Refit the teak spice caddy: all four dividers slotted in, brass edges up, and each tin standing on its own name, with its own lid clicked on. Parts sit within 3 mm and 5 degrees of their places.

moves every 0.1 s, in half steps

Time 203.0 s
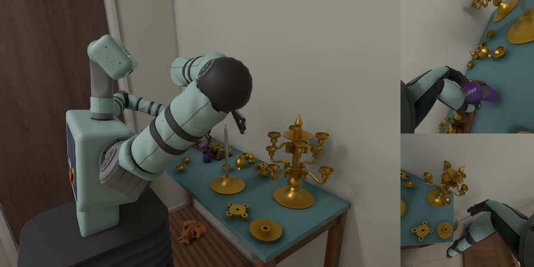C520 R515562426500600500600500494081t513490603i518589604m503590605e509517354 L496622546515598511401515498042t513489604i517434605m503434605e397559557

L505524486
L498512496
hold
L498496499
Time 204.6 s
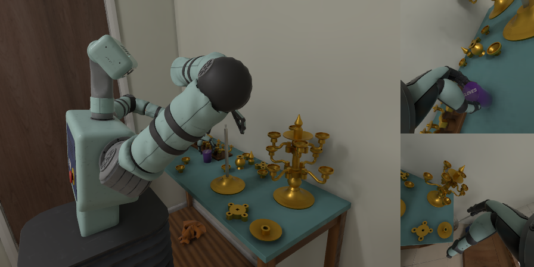C520 R515562426500600500600499494081t513490603i518589604m503590605e509517354 L501631546508600505400508498042t512489604i518434605m503434605e405564557

L501516498501500516500e530494497
L498514499
hold
L498510499499500502500
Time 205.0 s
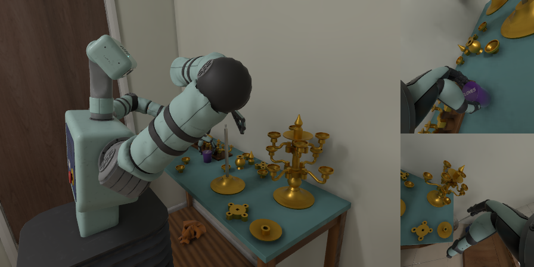C520 R515562425501600500600499494081t513490603i518589604m503590605e509517355 L501632546503600505400503498042t512489604i518434605m503434605e409562556

hold
hold
L498504499
L498496499
L497480500
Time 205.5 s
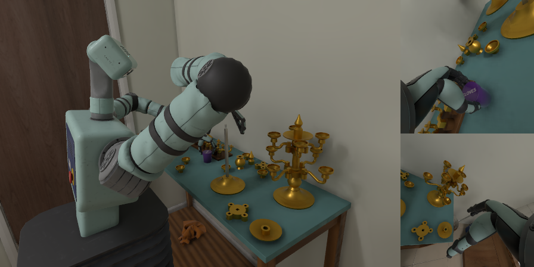C520 R515562426500600500600500494081t513490603i518589604m503590605e509517355 L501632546502600505400502498042t512489604i518434605m503434605e409562556

L494460505500496497500t504477496
L472444527501488498500
L451444548500480500500
L439456564500474500500
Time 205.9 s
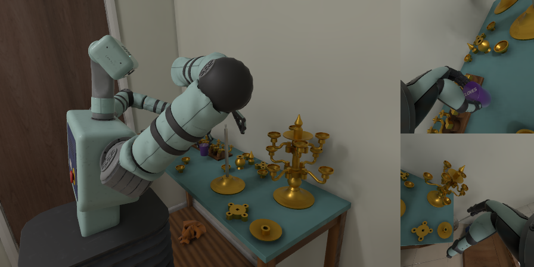C520 R515562426500600500600500494081t513490603i518589604m503590605e509517354 L495622552503600505401503489042t514489604i518434605m503434605e401556557

L435472574500472500500
L432478577500470500500
L432480577500470500500
L432480574500470500500
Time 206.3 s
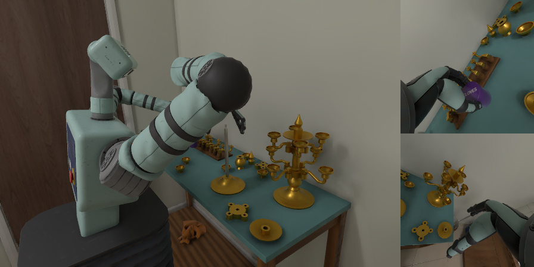C520 R515562426500600500600500494081t513490603i518589604m503590605e509517354 L481617569502600505405504468042t514489605i518434605m503434605e387551555

L432480574502470501500
L431478576502470501500t501476495
L432478577502470501500
L432478577502470501500
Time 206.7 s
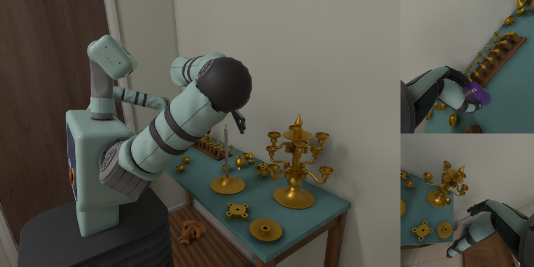C520 R515562426500600500600500494081t513490603i518589604m503590605e509517354 L466613586501600506415504447042t514489604i518434605m503434605e378547552

L432480574500472500500
L432478574500472500500
L434478575502470501500
L434478575502470501500
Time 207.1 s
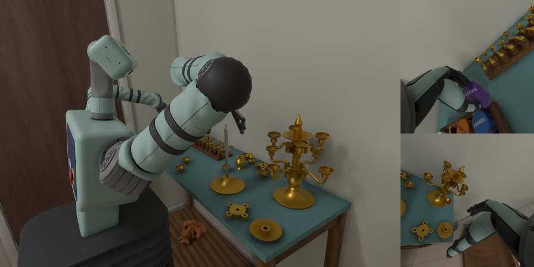C520 R515562426500600500600500494081t513490603i518589604m503590605e509517354 L451610603499600506429503430042t514489604i518434605m503434605e373545549

L432478574502470501500
L432478574502470501500
L434480575500470500500
L434488575500470500500
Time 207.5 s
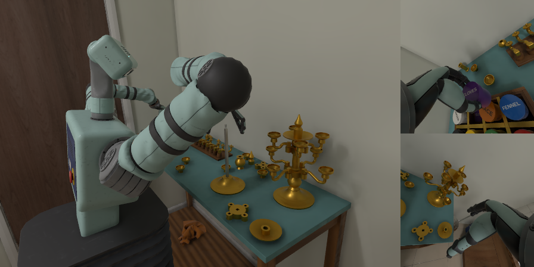C520 R515562426500600500600499494081t513490603i518589604m503590605e509517354 L436606620498600505447503415042t514489604i518434605m503434605e372545549

L437502570502472501500t500477496
L450532553502478501500e525516514
L468558533502486501500
L484552518503492502500
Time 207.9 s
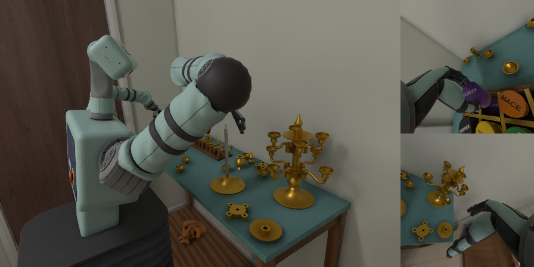C520 R515562426500600500600499494081t513490603i518589604m503590605e509517354 L425613632497600504461502408042t512489605i518434605m503434605e376548551

L495538504
L500518497t502480496i499512498m500506498
Lt502483497i500510499m500505499
Lt502482497
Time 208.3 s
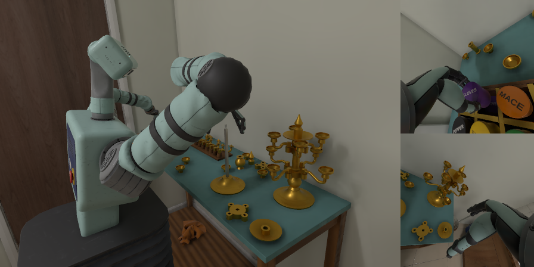C520 R515562426500600500600500494081t513490603i518589604m503590605e509517354 L424618633496600505463503407043t512489604i518434605m503434605e377550552

Lt502480496i500512498m501507499
Lt502478496i499514498
Lt502477495i499515497m501508498
hold
hold
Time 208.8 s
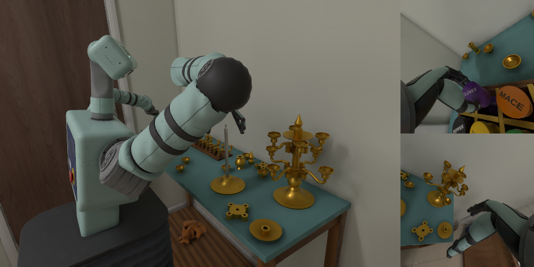C520 R515562426500600500600500494081t513490603i518589604m503590605e509517354 L424618633496600505463503407042t513488604i518434605m504434605e377550552

hold
hold
L498494496
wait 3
L499498494498498496500
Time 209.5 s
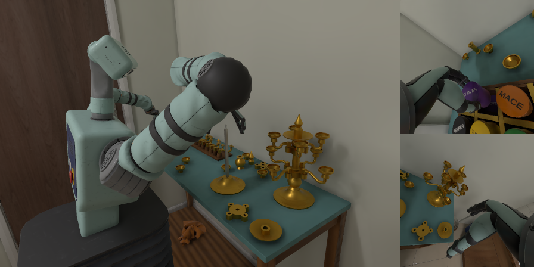C520 R515562426500600500600500494081t513490603i518589604m503590605e509517354 L424618633496600505463503407042t513488604i518434605m504434605e377550552

L500500493495498494500
L499508494
L500518497498500499500
L500526497
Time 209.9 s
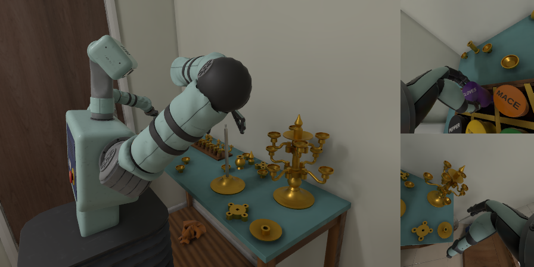C520 R515562426501600500600499494081t513490603i518589604m503590605e509517354 L424620633499600502464502407042t512489604i518435605m504435605e377551552

L500538497
L503536500
L502524501t504477496m500504500
L498514499t503479495i499516497m500506499
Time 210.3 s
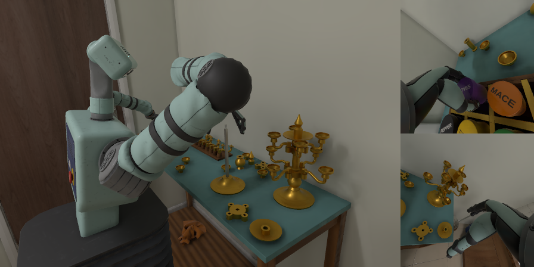C520 R515562426500600500600500494081t513490603i518589604m503590605e509517355 L424626633499600502464502407035t513485604i518436605m504438604e379553553

hold
hold
hold
hold
L501488498
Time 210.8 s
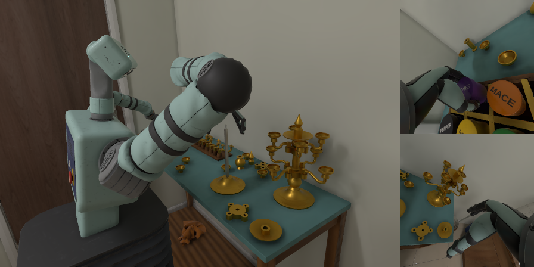C520 R515562425500600500600500494081t513490603i518589604m503590605e509517355 L424626633499600503464502407036t513485604i518436605m504438604e379553553

L502466494
L511440478499504502500t503482496i499514497m500505499
L524426455499508502500t502485498i499512498m500504500
L537444430498510503500t502484498i499513498
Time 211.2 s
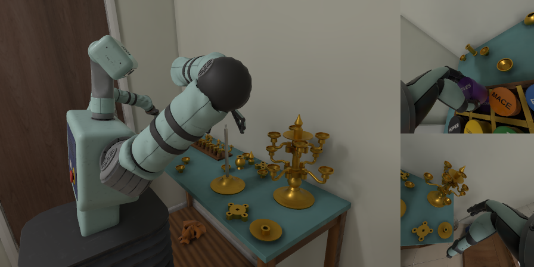C520 R515562426500600499600500494081t513490603i518589604m503590605e509517354 L426618630499600502462501408036t514485604i518436605m503438605e374548551

L551470416496512505500t502482497i500515498m500505499
L554494411495514506500t502479495i500516497m500506498
L556506412495516506500i499517496
L556510412495516506500t502479495
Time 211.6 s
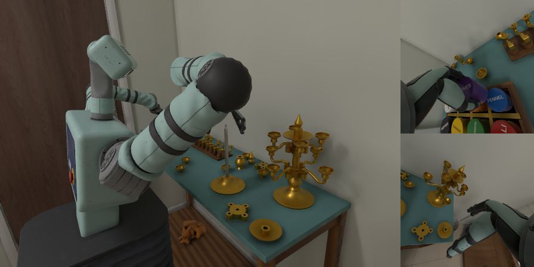C520 R515562426500600500600500494081t513490603i518589604m503590605e509517355 L438614610494600500452497412035t514485604i518435606m503438605e372545549

L554512411495514506500
L550524413496514505500
L546538419496514505500
L534556441496510505500e535518516
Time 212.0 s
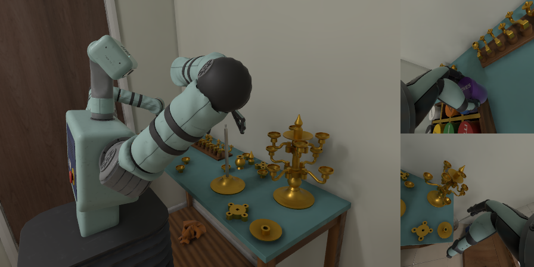C520 R515562426500600500600499494081t513490603i518589604m503590605e509517354 L448618594490600499444494417035t514485604i517435605m503438605e375547551

L522568464498506503500
L510556480
L502536491
L500516497t500482496i500515497m501504499
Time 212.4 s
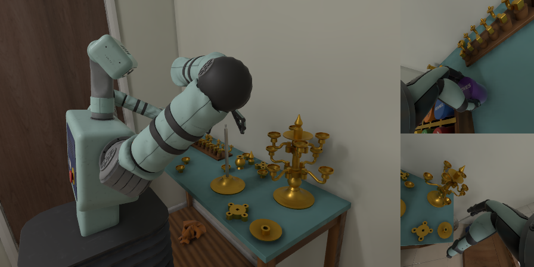C520 R515562426500600500600500494081t513490603i518589604m503590605e509517355 L452632587488599498441491420035t514485604i517435605m503438605e380551553

Lt500486497i500513497m501503499
hold
hold
L500496497t501485497i499512498
hold
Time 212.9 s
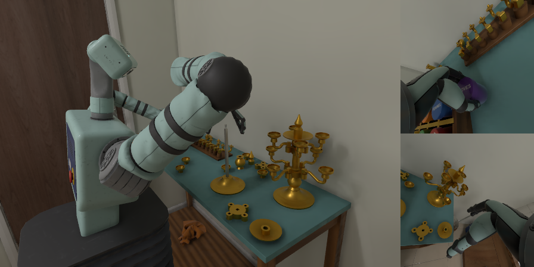C520 R515562426500600500600500494081t513490603i518589604m503590605e509517354 L452633587488599498441491420036t513485604i518436605m504438605e380551553

hold
L500502500502500494500
L503508500504502491500
L501512498
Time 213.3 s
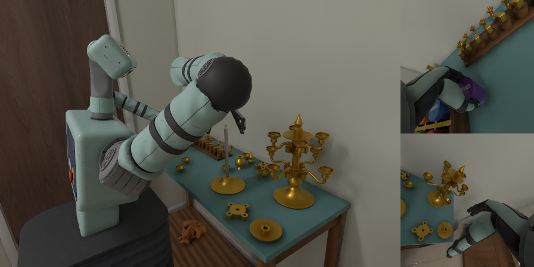C520 R515562426500600500600500494081t513490603i518589604m503590605e509517354 L453635587492600500440495420036t513485604i518435605m504438605e380552553

L500514497501500498500
L498508499
L498500499
Lt501484497i500513497m500504499
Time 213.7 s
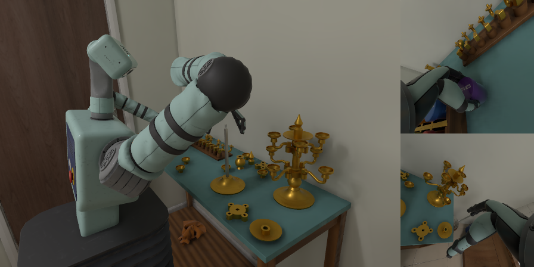C520 R515562426500600500600500494081t513490603i518589604m503590605e509517354 L453637587492600500440495420036t513485604i518436605m504438605e380553554

Lt501485498i500512498
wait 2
Lt501492499i499506499m500502500
Lt500500499i500501500m500500501
Lt500501500i500499500m500499500
Lt500501500i500498500m500498500
Lt500502500i500498500m500497499
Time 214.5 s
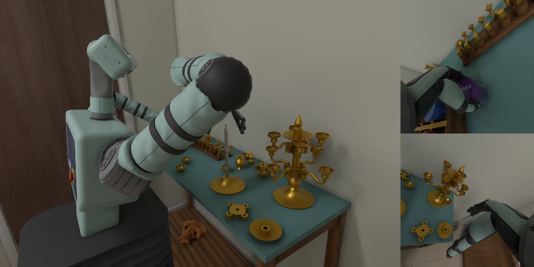C520 R515562426500600500600500494081t513490603i518589604m503590605e509517355 L453637587492600500440495420040t513488604i518434605m503437605e380553554

Lt500502500i500497500m500497500
Lt500508500i500492500m500491500
Lt500509500i500492500m500490500
Lt500507500
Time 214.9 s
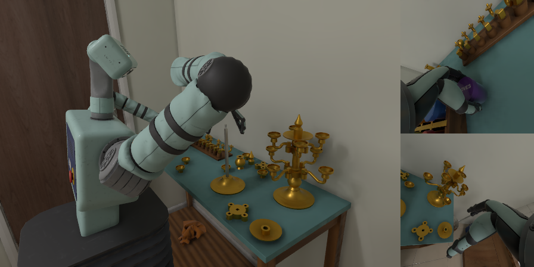C520 R515562426500600500600500494081t513490603i518589604m503590605e509517354 L453637587492600500440495420053t512494604i518427606m503429605e380553554

hold
Li499499500
hold
L500490497500498497500
L501480496500494493500
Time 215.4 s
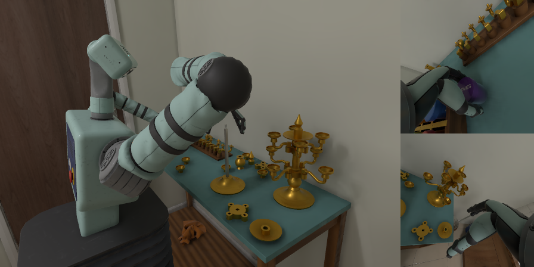C520 R515562426500600500600500494081t513490603i518589604m503590605e509517354 L453637587493600500441496420060t512497604i518424605m503425605e380553554

L501472496502490491500
L500470497503490490500
L500476497502492491500
L500488497
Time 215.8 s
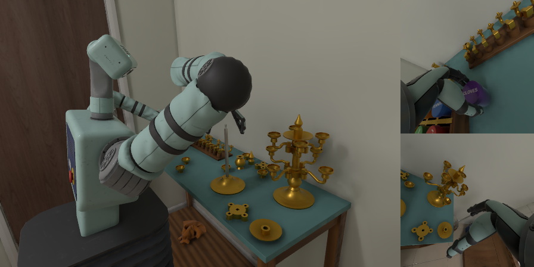C520 R515562426500600500600499494081t513490603i518589604m503590605e509517354 L453631587500600501446500416060t512497604i517424605m503425605e377550552

hold
hold
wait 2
Lt500494500i500504500m500505500
hold
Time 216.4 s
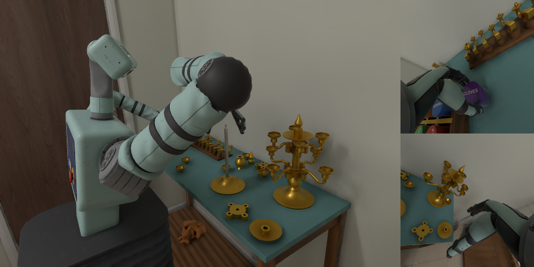C520 R515562426500600500600500494081t513490603i518589604m503590605e509517354 L453631587500600500447500415055t512495604i517426605m503427605e377550552

L500496497t500494500i500504500m500505500
Lt500495500i500505500m500505500
Lt500495500m500505500
Lt500495500i500505500m500505500
Lt500499500i500501500m501500500
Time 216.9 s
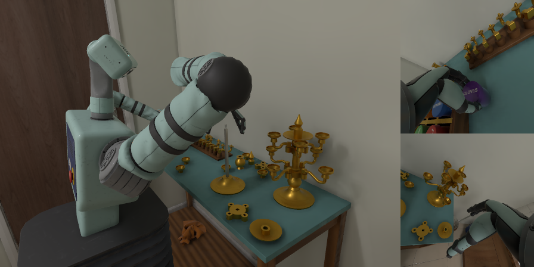C520 R515562426500600500600500494081t513490603i518589604m503590605e509517354 L454631587500600500447500415046t512490604i517431605m503433605e377550552

Lt501491500i500505500m500502500
Lt501482498i500510499m500504499
Lt502477496i500514498m500507499
L500486497t501479496m500507498
L500466497t501478495i499516497m500510498
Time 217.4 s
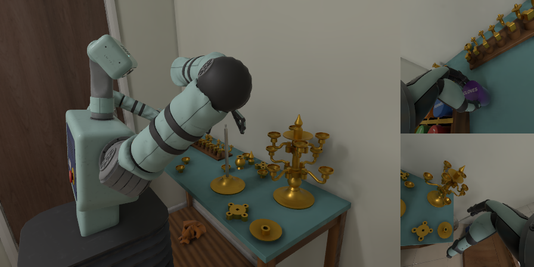C520 R515562426500600500600500494081t513490603i518589604m503590605e509517354 L454630587500600500446500416042t513487605i518432605m503433605e377550552

L496438502
L491412508500498500500m501509498
L479408524500496500500
L464422548500494500500
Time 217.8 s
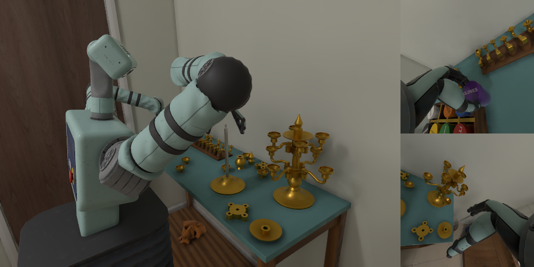C520 R515562426500600500600500494081t513490603i518589604m503590605e509516354 L450613591500600501448501414042t513488605i517433605m503434605e372544549

L451446568498492499500
L443468580500490500500
L439484584500490500500
L436494585500488500500
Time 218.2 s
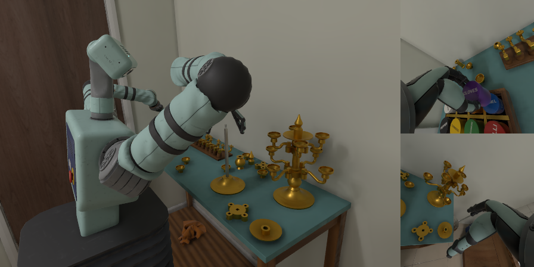C520 R515562426500600500600500494081t513490603i518589604m503590605e509517355 L438607609501600499455500411042t513488605i517433605m503434605e369542547

L436500585502488501500
L436500585502490501500
L442512577502490501500
L452530564502490501500
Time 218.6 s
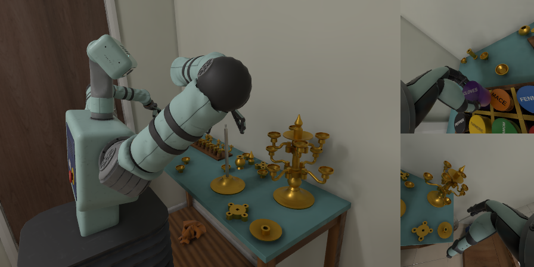C520 R515562426501600500600499494081t513490603i518589604m503590605e509517354 L425610627500600499462499408042t513488605i517433605m503434605e371545549

L468540543
L486538519
L496526502503498500500
hold
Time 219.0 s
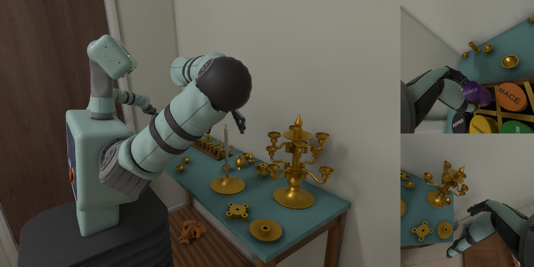C520 R515562426500600500600500494081t513490603i518589604m503590605e509517354 L422617632500600500464500407042t513488605i517433605m503434605e375550551

L498498496
hold
hold
hold
L501512498499500502500e515504506
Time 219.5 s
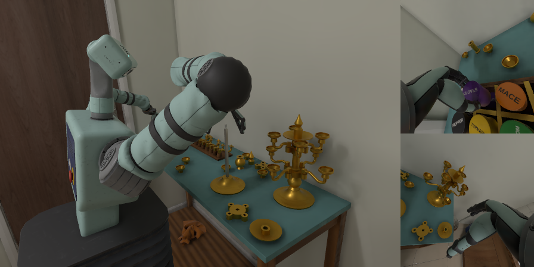C520 R515562426500600500600499494081t513490603i518589604m503590605e509517354 L422618632500600500464500407042t513488605i517433605m503434605e375550551

L501528498499500504500
L501532498499500504500
L498532496
L498524496
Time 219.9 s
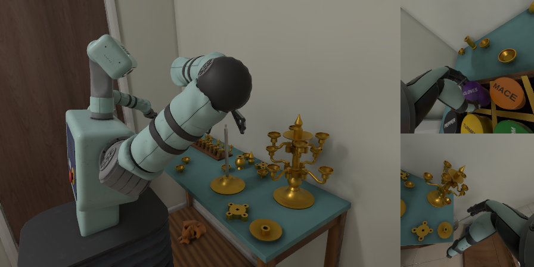C520 R515562426500600500600500494081t513490603i518589604m503590605e509517354 L422625632498600499464498407042t513488605i517433605m503434605e378552553

L500514497
L500504497
hold
hold
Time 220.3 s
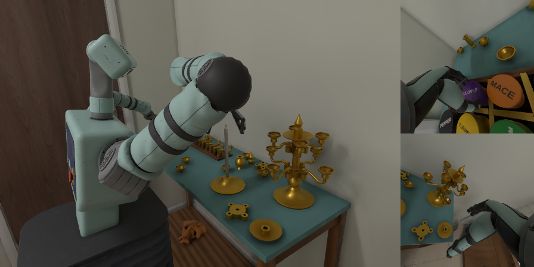C520 R515562426500600500600499494081t513490603i518589604m503590605e509517354 L422627632498600499464498407042t512488604i517433605m503434605e378553553

hold
hold
L500496497
hold
hold
hold
L500496497
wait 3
Lt502478495i500513498m500507499
Lt501489499i500506500m500503500
Lt500501500i499500500m501500500
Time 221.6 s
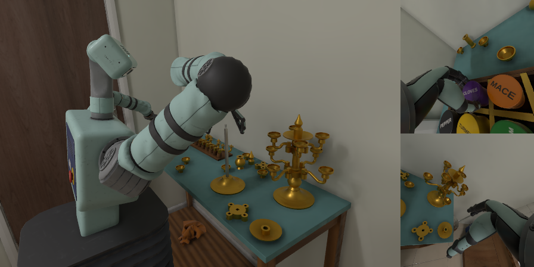C520 R515562426500600500600499494081t513490603i518589604m503590605e509517354 L422627632498600499464498407043t513489604i518432605m503434605e378553553

Li500499500m500499500
Lt500502500i500499500m500499500
Lt500501500i500498500m500498500
Lt500503500i500497500m500497500
Lt500508500i500493500m500492500
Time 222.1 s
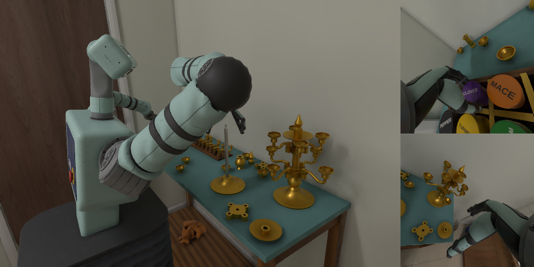C520 R515562426500600500600500494081t513490603i518589604m503590605e509517354 L422627632498600499464498407050t512492605i517429605m504431605e378553553

Lt500506500i500495500
hold
Li500499500
L500484497t500499500
